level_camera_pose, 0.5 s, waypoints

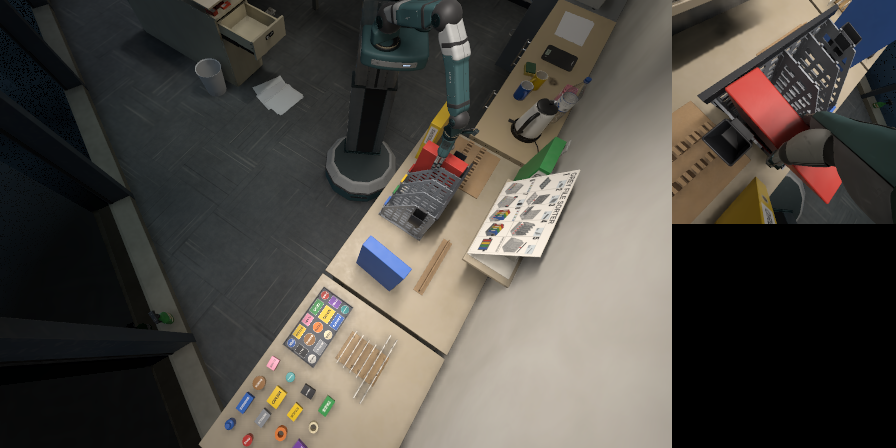R 546 1207 848, 32 80 50, -41 60 -69, 82, tips 25 43 124, 23 137 104, 5 143 112. Base. Camera 2286, 3 93 36, 100 -3 0
R637802462532580550459560431082t500500500i500500500m500500500 B500500500

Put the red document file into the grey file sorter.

R636797462531580551459560431079t502503499i509504495
